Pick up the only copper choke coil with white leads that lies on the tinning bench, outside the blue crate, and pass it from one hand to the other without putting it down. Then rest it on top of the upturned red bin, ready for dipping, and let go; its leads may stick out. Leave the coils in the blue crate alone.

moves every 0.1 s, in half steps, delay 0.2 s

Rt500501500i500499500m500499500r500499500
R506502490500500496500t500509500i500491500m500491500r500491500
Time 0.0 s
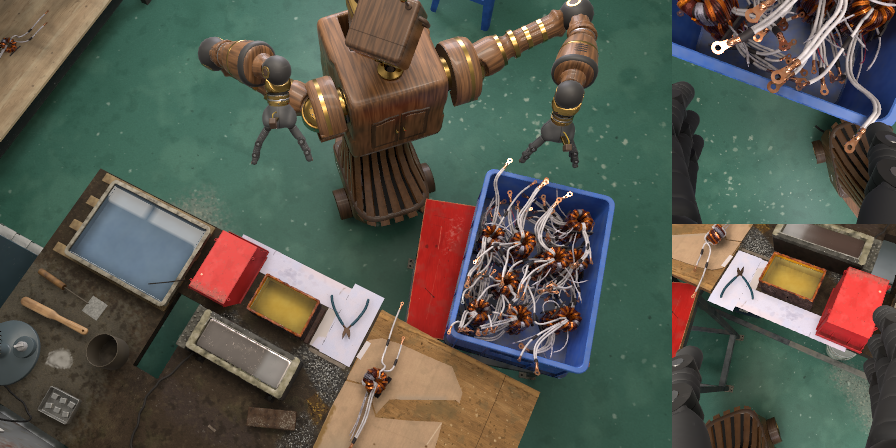C570 R447864437497571430400497501126t500425645i523574647m500574647r477574647e392867525 L641910451497594465400497501126t500576645i523426647m500426647r477426647e664874553

R517506474502498487500t500512500i500488500m500488500r500488500
R529512454502498480500t500511500i500489500m500489500r500489500
R538514434503498473500t500508499i500490499m500490499r500490499
R547518425502498467500t500507499i500490499m500490499r500490499
R548518419503500464500t500506500i500496500m500496500r500496500
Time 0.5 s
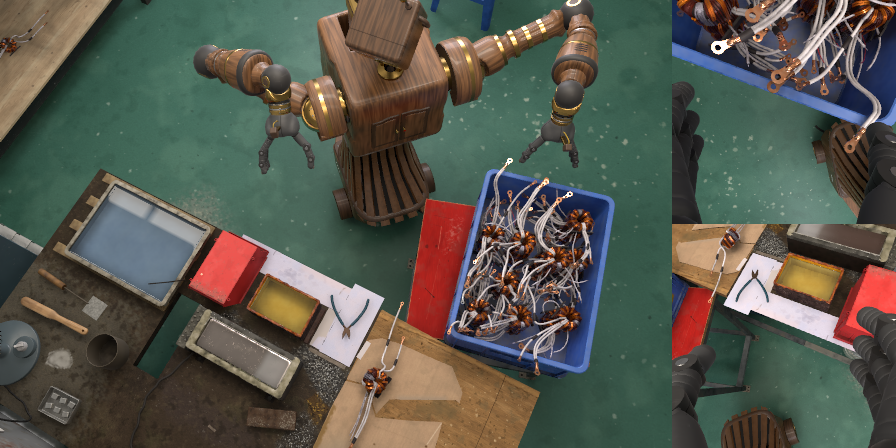C570 R453867427509572431401512499105t500437646i523560647m500560647r477560647e388866513 L641910451497593465400497501126t500576645i523426647m500426647r477426647e664874553

R547520418503500464500t500507500i500496500m500496500r500496500
R547520418502502462500t500500501i500496501m500496501r500496501
R547520418502502462500t500513501i500489500m500489500r500489500
R546522416502502462500t500503500i500499500m500499500r500499500
R546524419502500462500t500508500i500497500m500497500r500497500
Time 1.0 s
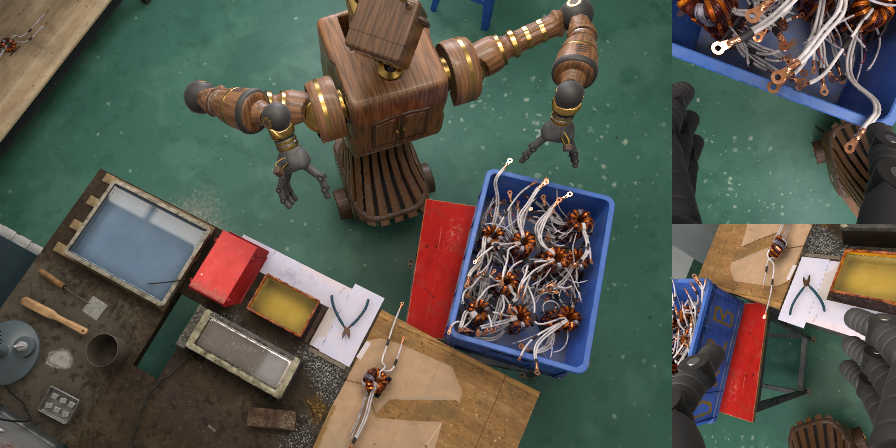C570 R467873404533567434411545501089t500444646i523550647m500550647r477550647e383871485 L641910451497593465400497501126t500576645i523426647m500426647r477426647e664874553

R542526421502500462500t500498499i500504500m500504500r500504500
R541530423502500462500t500498499
R542532428502498462500e508564433
R541530431500498463500e508546458
R538532437500498463500e509548463
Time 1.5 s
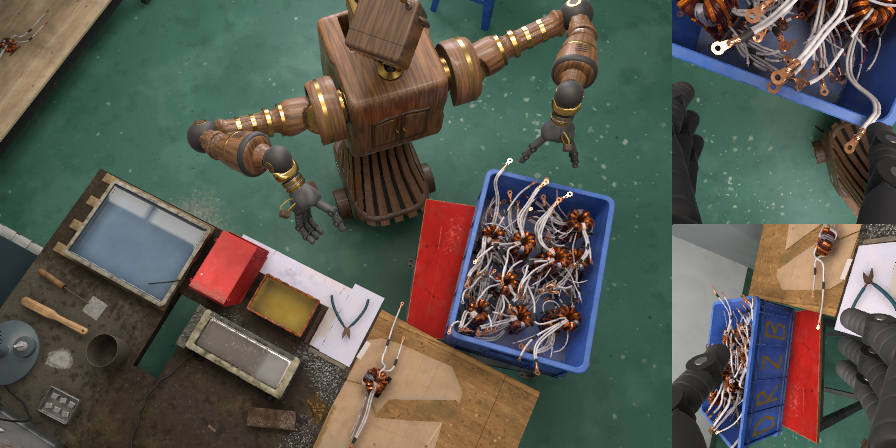C570 R481882381557552436435576503087t500447645i523551647m500551647r477551647e384888463 L641910451497594465400497501126t500576645i523426647m500426647r477426647e664874553

R535534441500498463500e510558465
R530536444500498463500e512568468
R529536449500498463500e514588469
R528536456500498463500e527610466
R526536457500498463500
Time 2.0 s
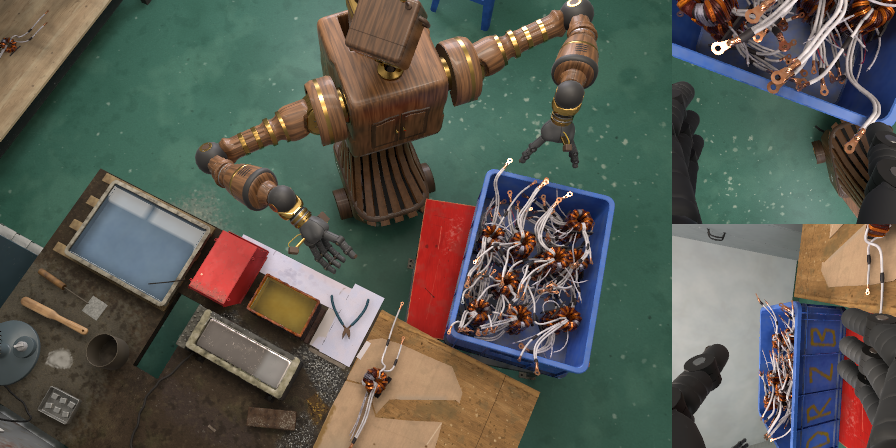C570 R489890367572531438462592503088t500446645i523551647m500551647r477551647e387907453 L641910451497594465400497501126t500576645i523426647m500426647r477426647e664875553

R524536461499500462500
R522534467499500462500
R521530472498502464500
R518530471498504464500
R519528473500504463500
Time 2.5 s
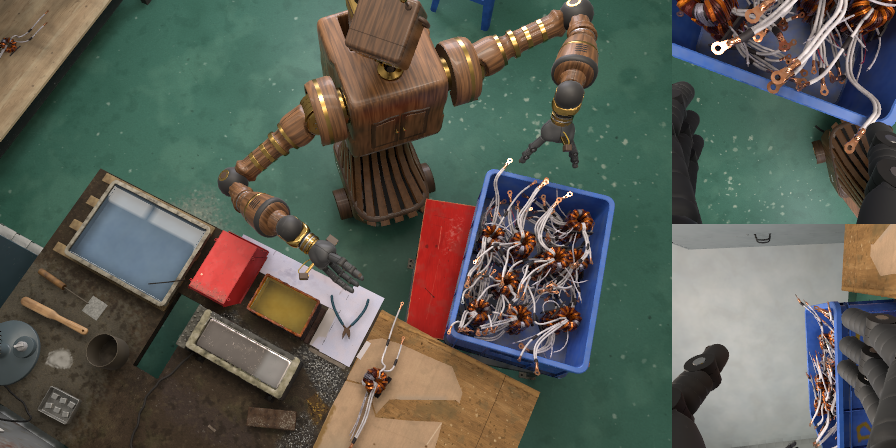C570 R496899356579504438497600502088t500446645i523551647m500551647r477551647e399937449 L641910451497594465400497501126t500576645i523426647m500426647r477426647e664874553

R516526475500504463500
R515522478500506463500
R513520479500508463500
R511520480500510463500
R509518479501510465500
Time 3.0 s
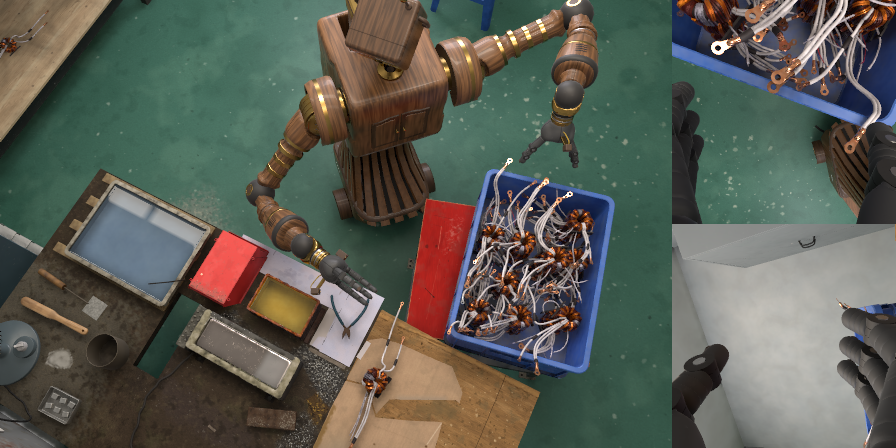C570 R501906349570474434536593501088t500446645i523551647m500551647r477551647e418961450 L641910451497594465400497501126t500576645i523426647m500426647r477426647e664874553

R509514479501510465500
R507514480501512465500
R505512481502512467500
R504512479503514466500
R502510480503514466500
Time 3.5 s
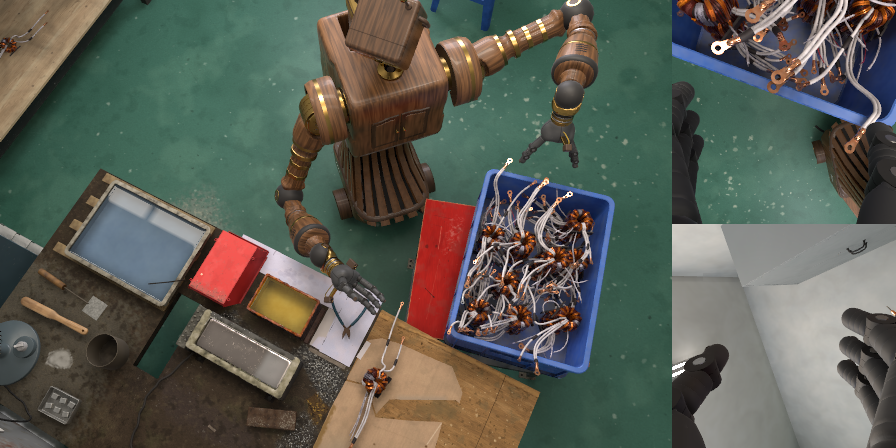C570 R502910343553456428562579497088t500446645i523551647m500551647r477551647e440976454 L641910451497594465400497501126t500576645i523426647m500426647r477426647e664874553

R502512480504514468500
R501510481506514467500
R500512479506514467500
R499514478509514467500
R501516477512514468500
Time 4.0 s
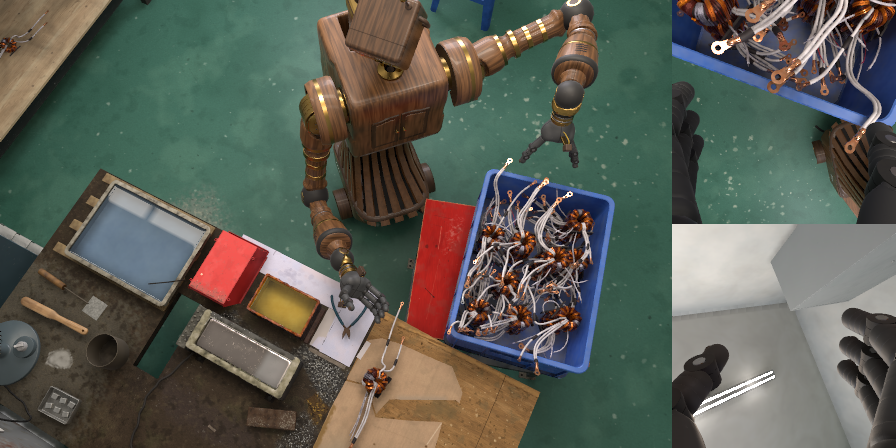C570 R502913338527446420583555491088t500446645i523551647m500551647r477551647e461982457 L641910451497594465400497501126t500576645i523426647m500426647r477426647e664874553

R501516477512516468500
R501518474513516470500
R502518476514514469500
R502520476514512469500
R504524475517512469500
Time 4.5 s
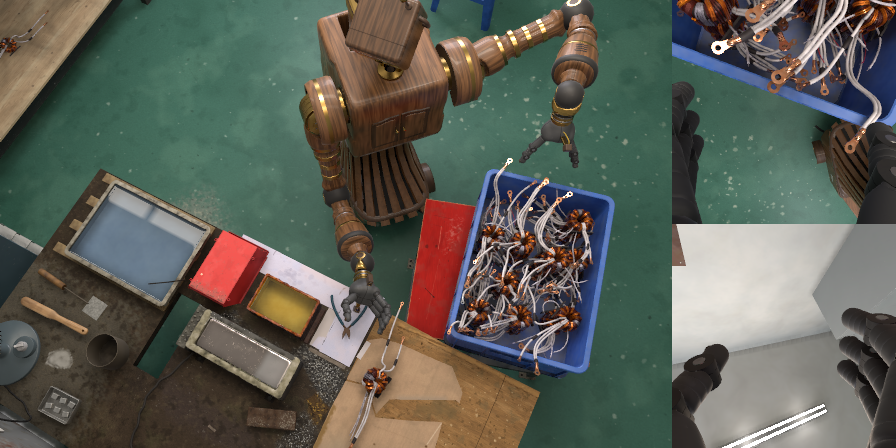C570 R502918330497454411595527483088t500446645i523551647m500551647r477551647e480981456 L641910451497594465400497501126t500576645i523426647m500426647r477426647e664874553

R506522474517514469500
R506524474519512469500
R507526473520510470500
R507528473521510472500
R510530473523510471500
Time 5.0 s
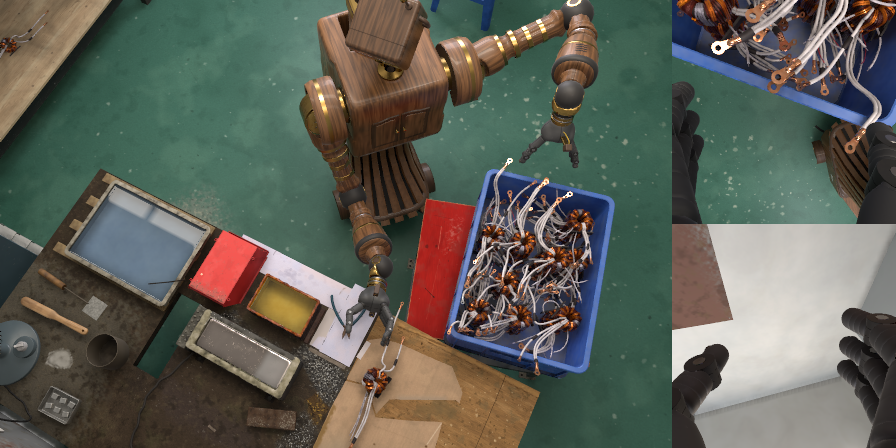C570 R503926322476474406597503474088t500446645i523551647m500551647r477551647e493976452 L641910451497594465400497501126t500576645i523426647m500426647r477426647e664874553

R511530475523510471500
R513530474523510471500
R511530475523510471500
R511530475524510473500
R511530475524508473500
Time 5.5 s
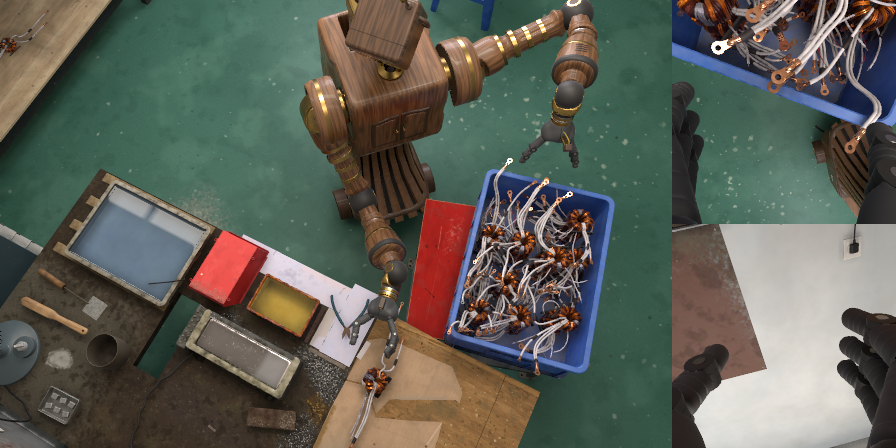C570 R506935315463503407592483464088t500446645i523551647m500551647r477551647e501969444 L641910451497594465400497501126t500576645i523426647m500426647r477426647e664874553

R509530476523510471500
R507530480523510471500
R507530480524510473500
R507532480524512473500
R507534480522512474500
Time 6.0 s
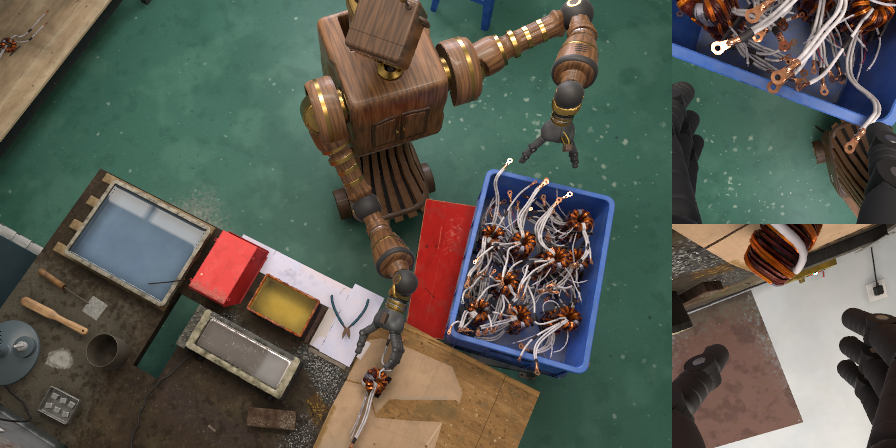C570 R508945309459533415581470450088t500446645i523551647m500551647r477551647e504959434 L641910451497593465400497501126t500576645i523426647m500426647r477426647e664874553

R507536480518510476500
R507534484515506478500
R509532488512502484500 L498498501
R508524491507500492500
hold
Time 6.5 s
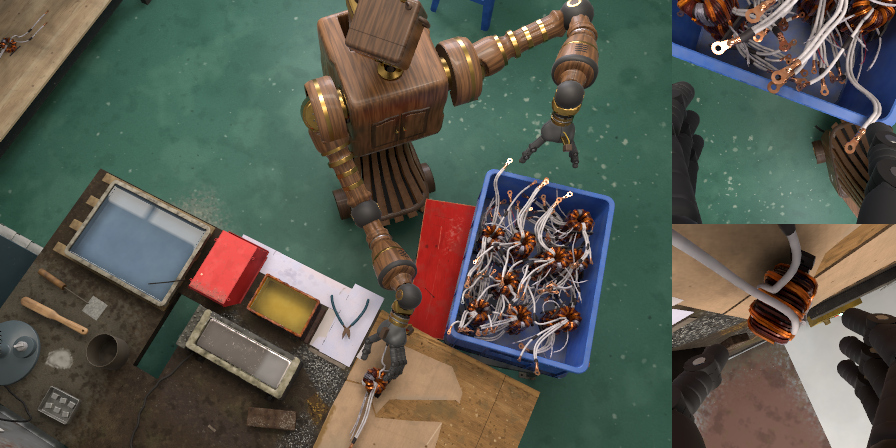C570 R511954305461551423571464440088t500446645i523551647m500551647r477551647e503950425 L641910451497593465400497501126t500576645i523426647m500426647r477426647e664874553

R500500500
hold
hold
hold
R496508489502500499500
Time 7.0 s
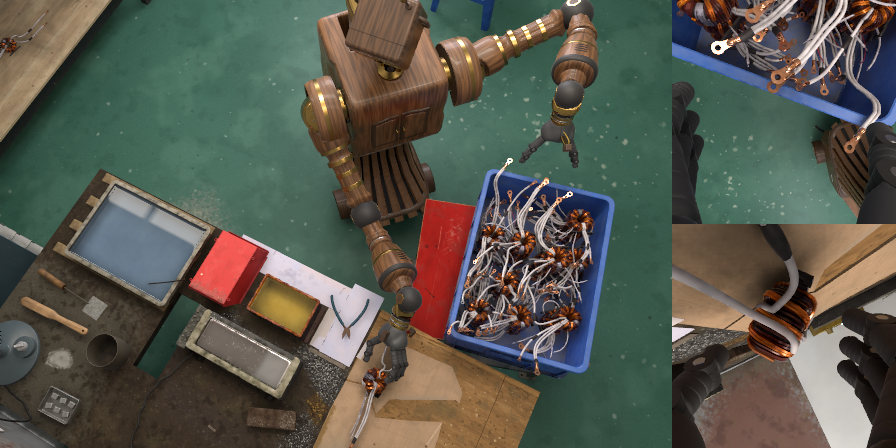C570 R511956304462553424571463439088t500446645i523551647m500551647r477551647e503950425 L641910451497594465400497501126t500576645i523426647m500426647r477426647e664874553

R493516479
R489518476
R489520476502498499500
R490520474
R490520474
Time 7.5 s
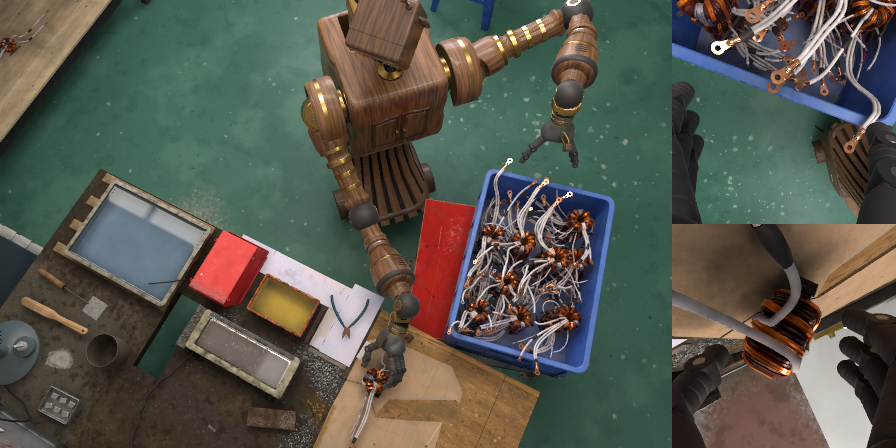C570 R509960299463554424571464439088t500446645i523551647m500551647r477551647e500946421 L641910451497594465400497501126t500576645i523426647m500426647r477426647e664874553

R491516475
R492514482
R495508491
R499504498
R499504498502500499500
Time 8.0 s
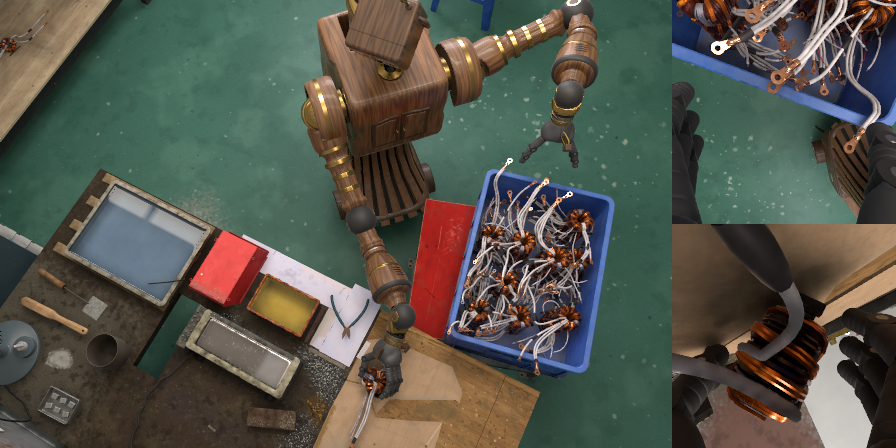C570 R507964293463554424571464439087t500447645i523551647m500551647r477551647e499941417 L641910452497593465400497501126t500576645i523426647m500426647r477426647e664874553

hold
hold
Rt500506500i500497500m500497500r500497500
Rt500514500i500489500m500489500r500489500
Ri500489500m500489500r500489500
Rt500509500i500489500m500489500r500489500
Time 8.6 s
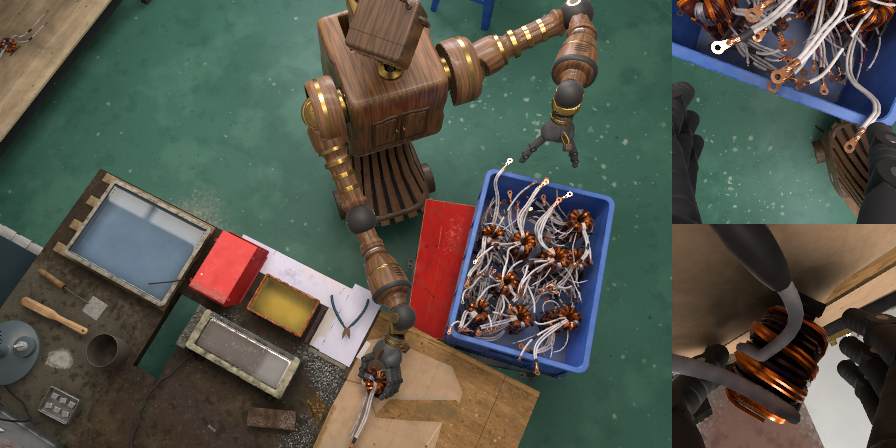C570 R507964293463555425571465439080t500451645i523548647m500548647r477548647e499941417 L641910451497594465400497501126t500576645i523426647m500426647r477426647e664874553

Rt500505500i500488500m500488500r500488500
Rt500503500i500488500m500488500r500488500
Rt500507500i500488500m500500499r500488500
Rt500512500i500487500r500487500
Rt500512500i500499500r500488500
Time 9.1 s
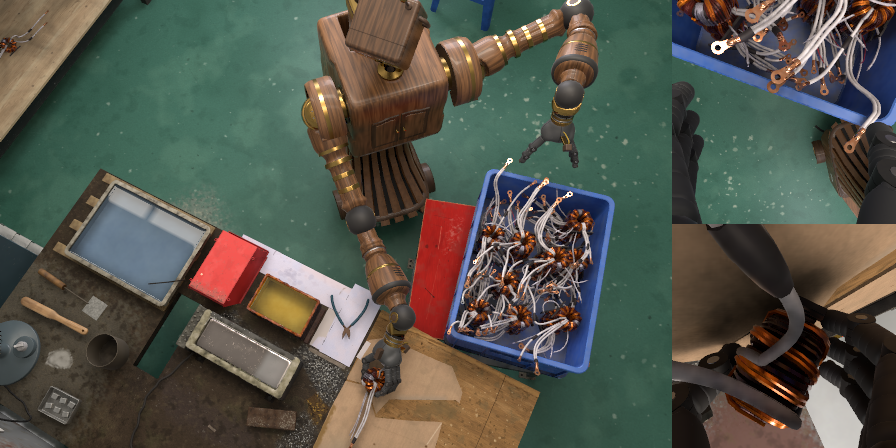C570 R507964293463555425571464439058t500460645i523532647m500536647r477532647e499941417 L641910451497594465400497501126t500576645i523426647m500426647r477426647e664874553

Rt500505499i500495499m500495500r500497499
Rt500517495i500488496m500486499r500490496
Rt500528489i500479493m500480496r500483493
Rt500531487i500478493m500480496r500481493
Rt500532487i500480494m500479495r500477493
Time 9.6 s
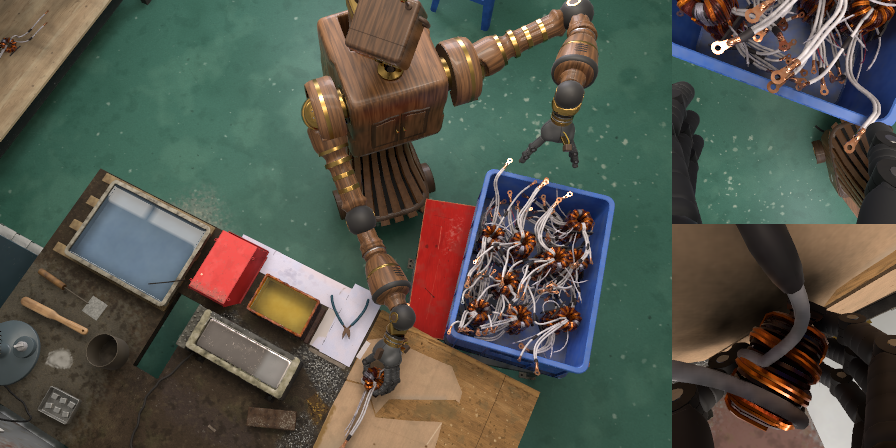C570 R507965293463555425571464439048t500468644i523528647m500533646r477526647e499941417 L641910451497594465400497501126t500576645i523426647m500426647r477426647e664874553

Rt500530488r500477493
hold
hold
hold
hold
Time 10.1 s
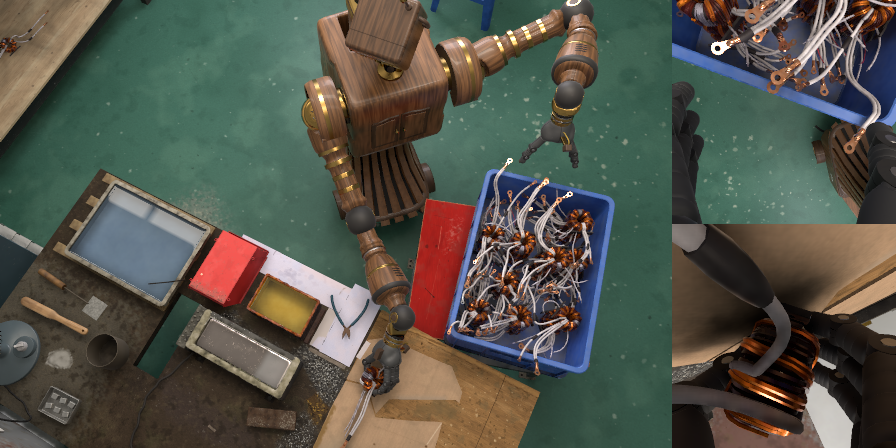C570 R507965293463555425571464439040t500472643i523523646m500530646r477524646e499941417 L641910451497594465400497501126t500576645i523426647m500426647r477426647e664874553

R501492502
R502490503
R502490503
hold
R499494503
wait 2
R501490502 L501494502e502498499
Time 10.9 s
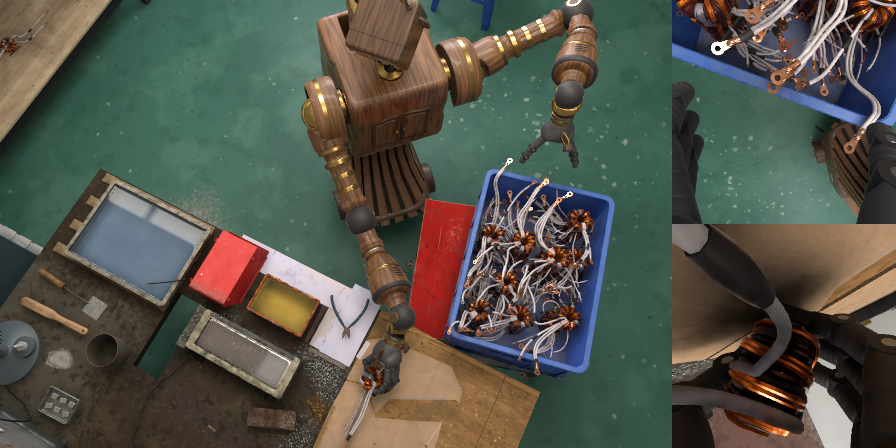C570 R507964293463555425571464439040t500472643i523523646m500530646r477524646e499941417 L641910451497594465400497501126t500576645i523426647m500426647r477426647e664874553

R501482502 L501488502e502492499
R501474502e500480500 L499480503e500482500
R499466503e500474500 L499472503e500472500
R499456503e500466500 L499462503e500464500
R499452503e500460500 L499456503e497450502
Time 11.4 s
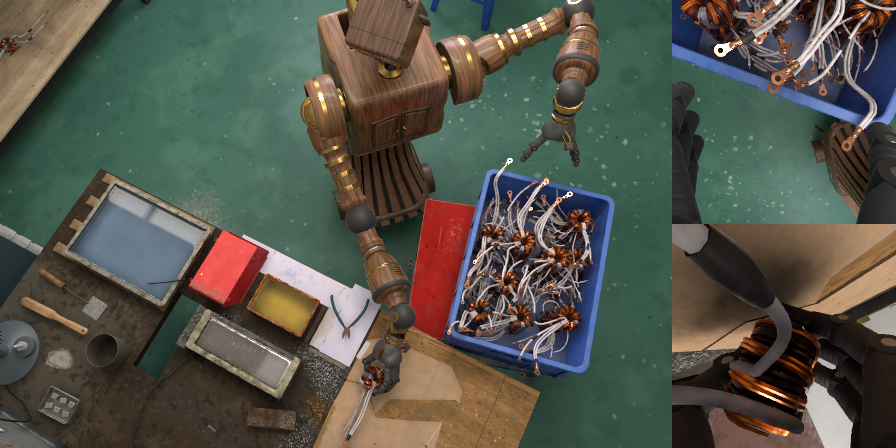C570 R507960293463555425571464439040t500472643i523523646m500530646r477524646e499937417 L641906451497594465400497501126t500576645i523426647m500426647r477426647e664870553

R501446502e500458500 L499450503e490434506
R501446502e500460500 L498450501e490434506
R501452502e500460500 L499456503e497452502
R501458502t500529489m500479494r500477492e500462500 L501462502e502464499
R501460502e500464500 L501464502e503468498
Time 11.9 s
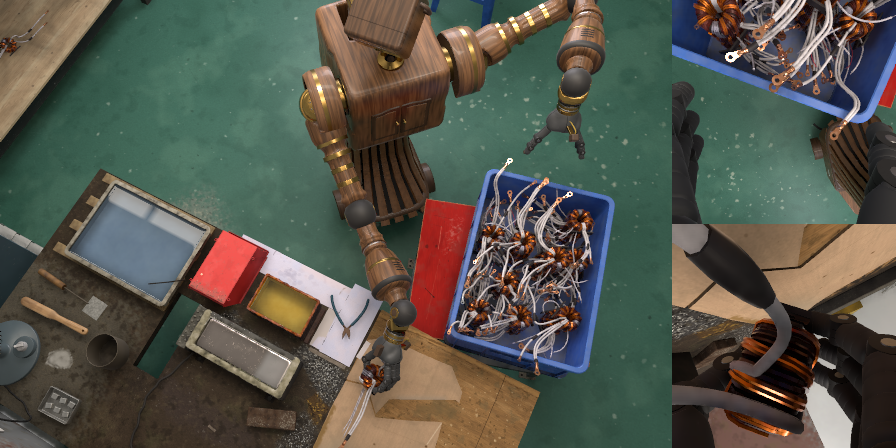C570 R507947293463555425571464439040t500472643i523523646m500530646r477524646e499926417 L641893451497594465400497501126t500576645i523426647m500426647r477426647e662854554

R499456503e500464500 L499462503e500462500
R499458503e500464500 L498462501e500462500
R499458503e500462500 L499462503e502466499
R501460502e500462500 L501464502e503468498
R501458502e500462500 L501464502e502466499
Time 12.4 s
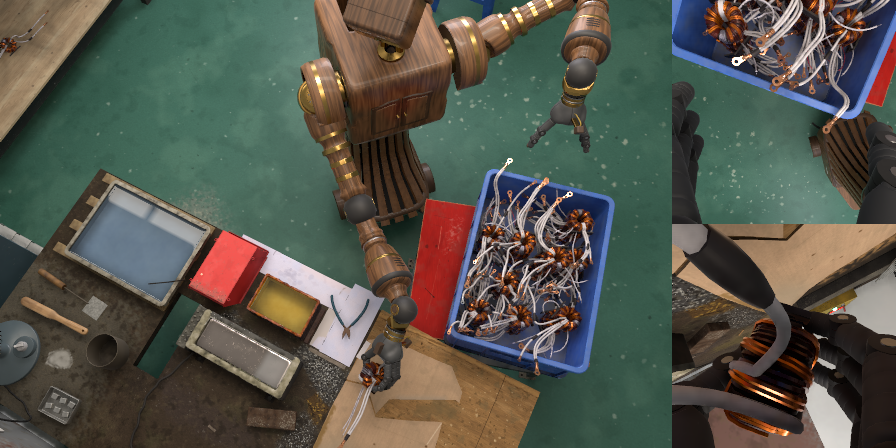C570 R507937293463555425571464439040t500472643i523523646m500530646r477524646e499916417 L641883451497594465400497501126t500576645i523426647m500426647r477426647e662844554

R501458502e500464500 L499462503e500462500
R499458503e500464500 L498460504e498460501
R499458503e500464500 L499460503e500460500
R500456504e500462500 L501462502e500462500
R502458503e500462500 L501462502e502464499
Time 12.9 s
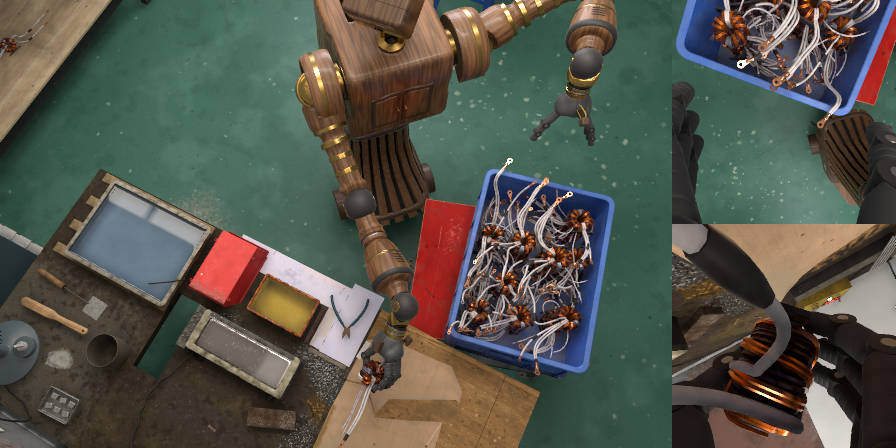C570 R507926293463555425571464439040t500472643i523523646m500530646r477524646e499905417 L641872451497594465400497501126t500576645i523426647m500426647r477426647e662833554

R501458502e500460500 L499462503e502466499
R499458503e500462500 L499462503e502466499
R499454503e500462500 L499460503e498458501
R501456502e500462500 L499460503e498458501
R501458502e500462500 L499462503e502464499
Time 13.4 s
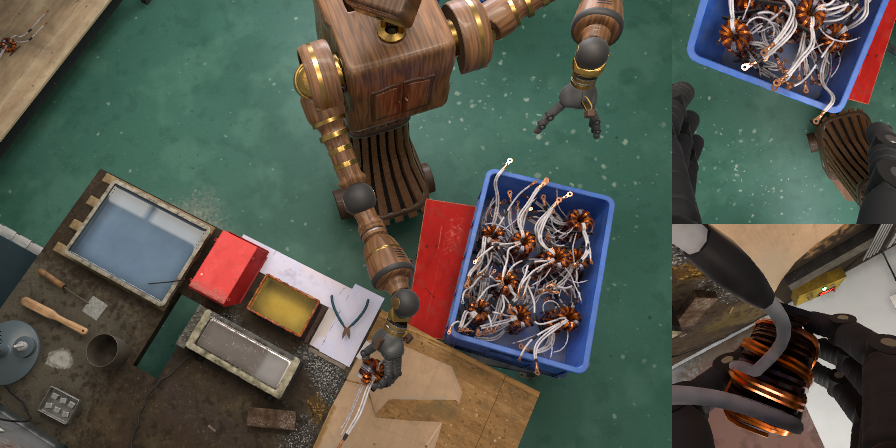C570 R507914293463555425571464439040t500472643i523523646m500530646r477524646e499895417 L641861451497594465400497501126t500576645i523426647m500426647r477426647e662823554

R499458503e500462500 L499462503e502464499
R499460503e500462500 L501464502e503468498
R499460503e500462500 L499462503e503468498
R502456503e500460500 L499460503e500462500
R501454502e500460500 L499458503e498458501
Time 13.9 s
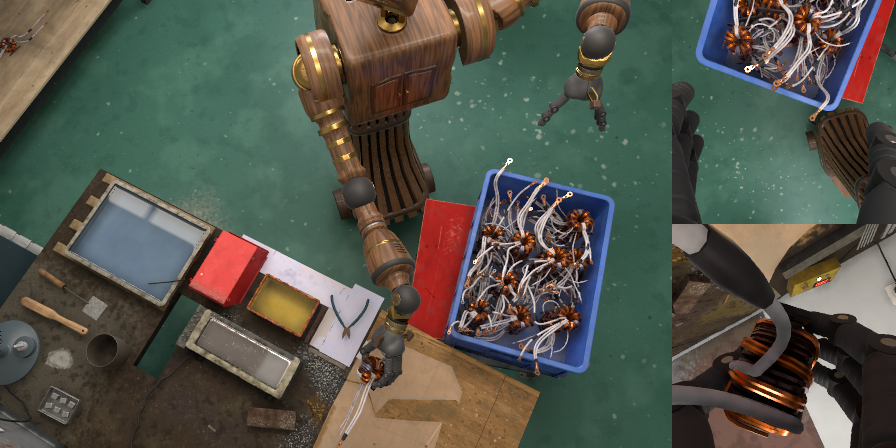C570 R507906293463555425571464439040t500472643i523523646m500530646r477524646e499884417 L641851451497594465400497501126t500576645i523426647m500426647r477426647e662813554

R499456503e500462500 L499460503e500462500
R499458503t500528490i500483494m500479493r500477491e500462500 L499462503e502466499
R501456502e500462500 L499460503e500462500
R501456502e500462500 L501462502e502464499
R500462504e501464502 L501468502e509480495
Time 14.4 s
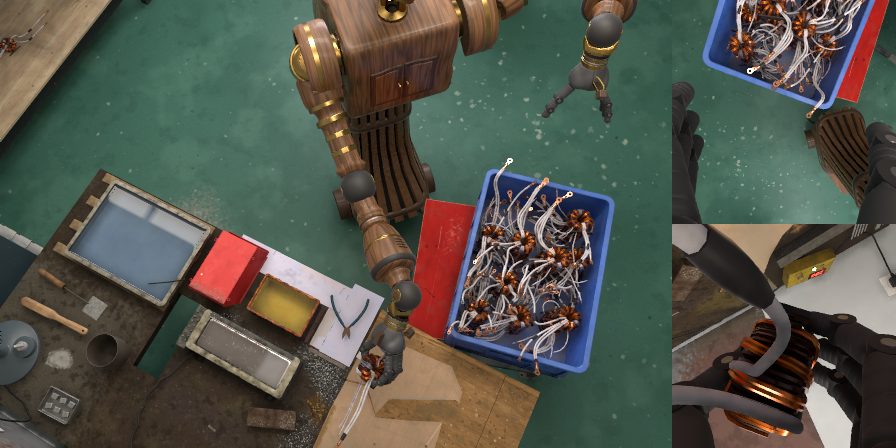C570 R507895293463555425571464439041t500472643i523523646m500530646r477524646e499874417 L641841451497594465400497501126t500576645i523426647m500426647r477426647e662802554

R500472504e499468503 L499476503e516500491
R501482502e500478500 L499484503e509500495
R501490502 Le502496499
hold
hold
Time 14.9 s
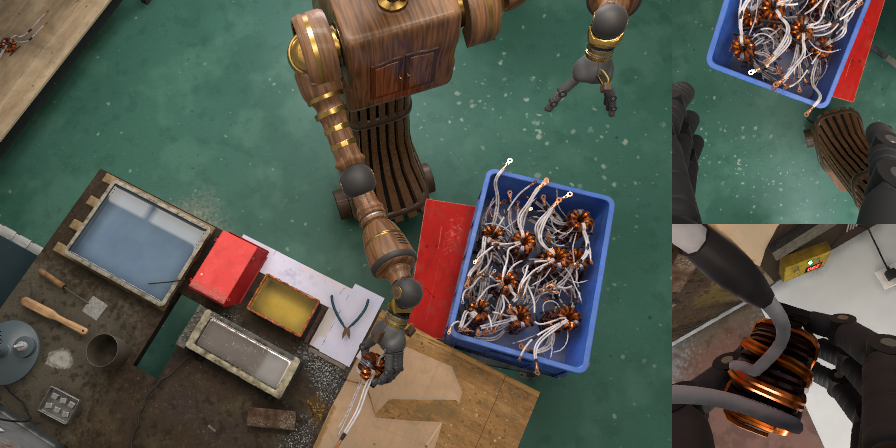C570 R507889293463555425571464439041t500472643i523523646m500530646r477524646e499867417 L641835451497594465400497501126t500576645i523426647m500426647r477426647e664800553

hold
hold
R506496510502504496500 L498506504502496503500t500496500i500504500m500504500r500504500
R511500519507512492500 L490514503502490508500t500488500i500512500m500512500r500512500
R516506528510520490500 L484522500503486510500t500488500i500512500m500512500r500512500
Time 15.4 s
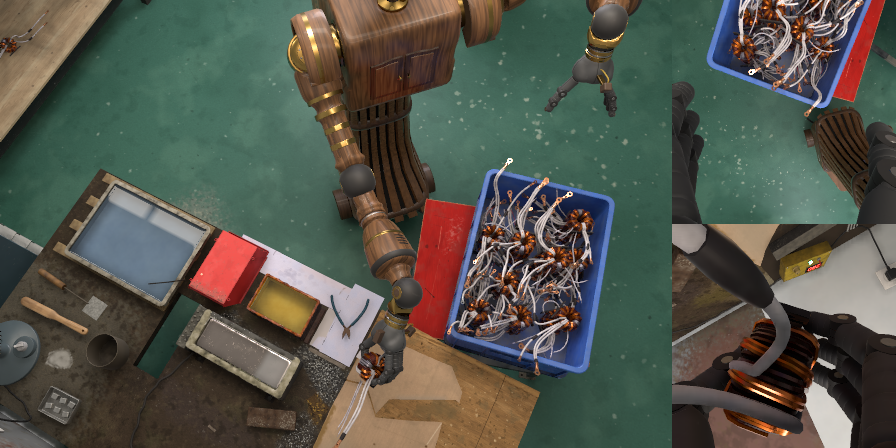C570 R508890295462556427568463437041t500472643i523522646m500530646r477524646e499866417 L640836451496594466400495499126t500573645i523429647m500429647r477429647e664800553

R520510535511524487500 L481528499505482513500t500490500i500511500m500511500r500511500
R522516543513526483500 L477532499505478518500t500493500i500511500m500511500r500511500
R521518548514528485500 L474534499505476518500t500494500i500511500m500511500r500511500
R525522552514530485500 L475536500505476518500t500494500i500511500m500511500r500511500
R526522554514530485500 L475536500506478519500t500493500i500510500m500510500r500510500
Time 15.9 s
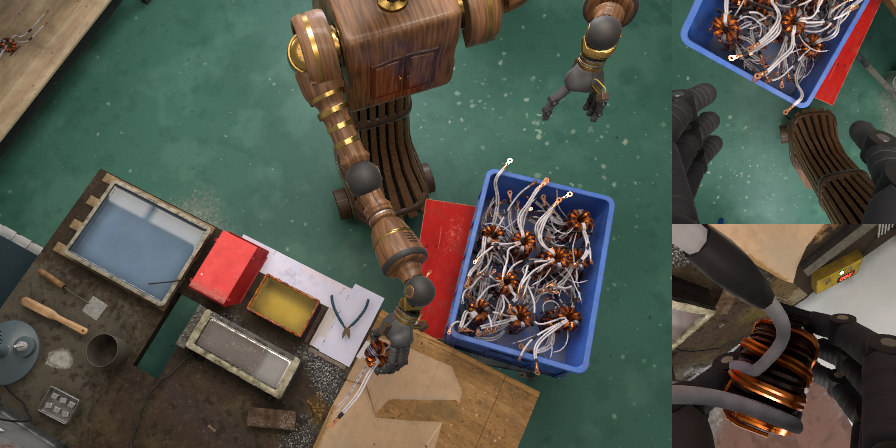C570 R512895304456568442549464420040t500472643i523522646m500530646r477524646e504861417 L635844450490594468403483481097t500561646i523446647m500446647r477446647e665801550

R527520556515530487500 L474536499506478519500t500492499i500504500m500504500r500504500
R528522558515532487500 L475534500508476518500t500491499i500504500m500504500r500504500
R527522559515532487500 L472534500508476518500t500491500
R526524561515532487500 L470534501508476518500t500499500i500503500m500503500r500503500
R527524563514532488500 L470534501507476517500t500487499i500510499m500510499r500510499
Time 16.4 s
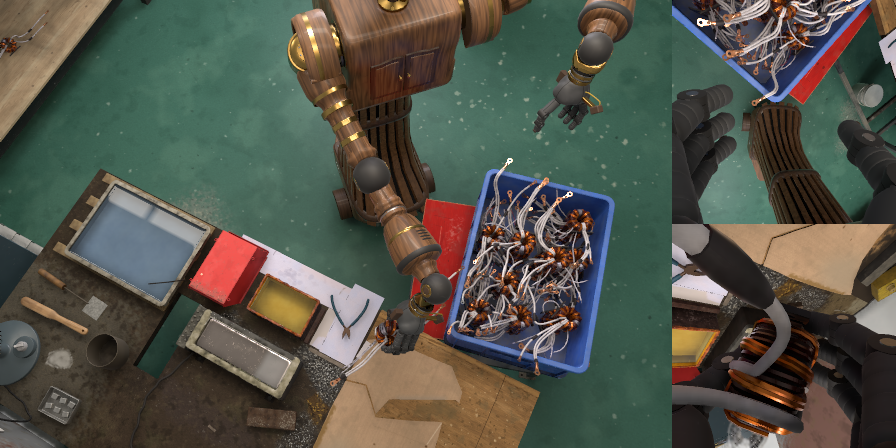C570 R519903320452581466518471406040t500472643i523522646m500529646r477524646e509855416 L627855449479594472415468458078t500550645i523454647m500454647r477454647e668807547

R528526562515530489500 L472536500505476518500t500497500i500501500m500501500r500501500
R528526562516530488500 L474536499506478519500t500488499i500505500m500505500r500505500
R526524561515532487500 L474536499506478519500t500501500i500496500m500496500r500496500e507558492
R525526560514532488500 L472536500508476518500t500502500e506562494
R522528559515532489500 L470536501508476518500e504548491
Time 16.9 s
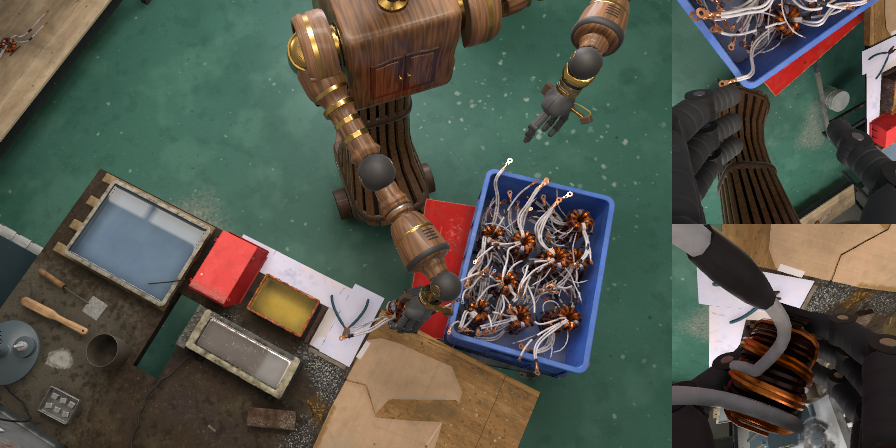C570 R527911337456589492486484402040t500472643i523522646m500529646r477524646e512852417 L620865449469591472433458438064t500541645i523460647m500460647r477460647e670818545

R522524554514532488500 L470536501507476517500e501524497
R521526553515532487500 L470536501507476517500e501510497
R520526551515532487500e495504499 L472536500505476518500e500506500
R520524546514532488500 L474536499506476519500e500512500
R519526545515530489500 L472536500506476519500e499526505
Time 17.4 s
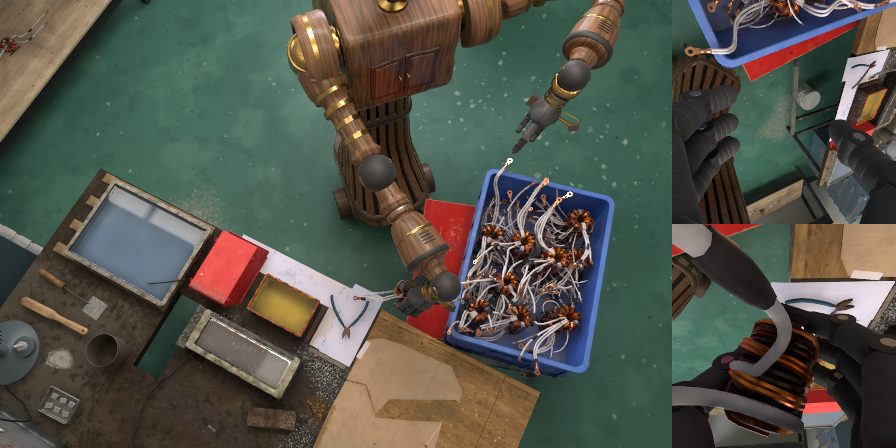C570 R533920352467593517455501411040t500472643i523522646m500529646r477524646e511854417 L611876448460587470458454422071t500545645i523456646m500456646r477456646e670826544

R517528546516530488500 L473536501505476518500e497550502
R517522541515532487500 L475534500505478518500e492572507
R515522538516532488500 L475534500506478519500e487580510
R512522537516530488500 L473534501508476518500e481576511
R513520534516530488500 L473534501507476517500
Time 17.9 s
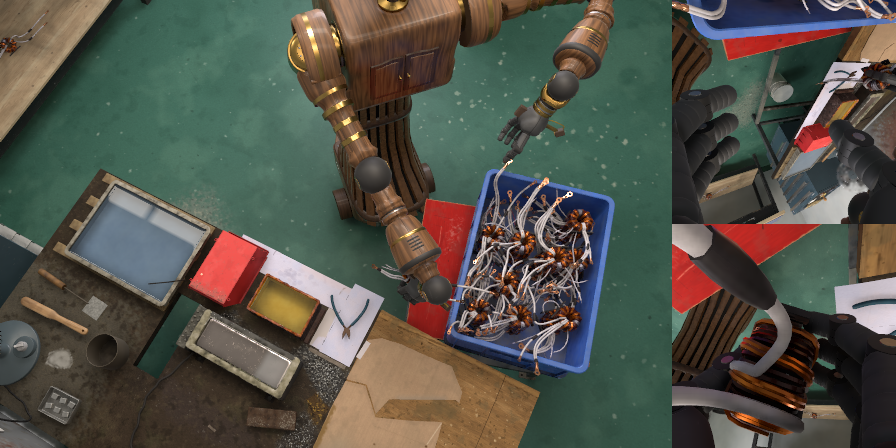C570 R539929365486591538432519429040t500472643i523522646m500529646r477524646e508858417 L604886447452580466485454413071t500545645i523456646m500456646r477456646e668841546

R509524536516532488500 L475534500505476518500
R510520533516532488500 L475534500505476518500
R508522534517530490500 L476532502507476517500
R507520533518530492500 L476532502507476517500
R506522535520530491500 L476532502507476517500
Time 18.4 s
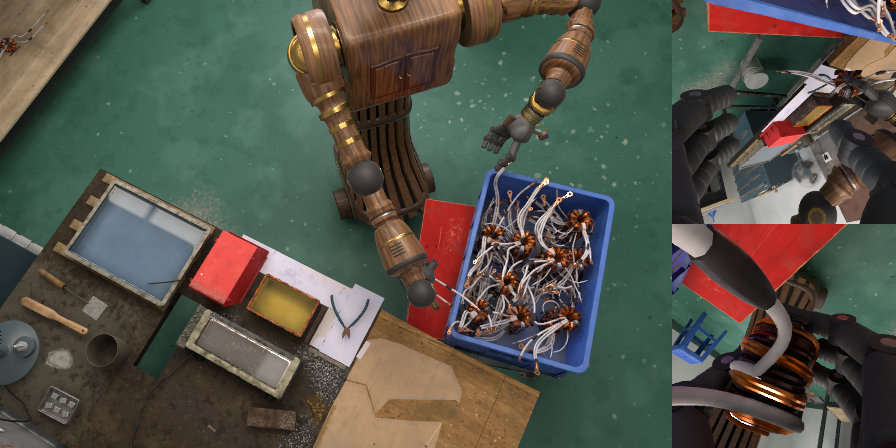C570 R542936374508584553417535457040t500472643i523522646m500529646r477524646e503868420 L597896447447574459514459410071t500545645i523456646m500456646r477456646e661860550

R506522538520528491500 L474530503506476519500
R504524539520528491500 L475530505506476519500
R505524541521530493500t500528491i500483495m500479493 L475530505507476517500
R507526544522530494500 L475530505507476517500
R507530549522528494500 L475528505507474517500
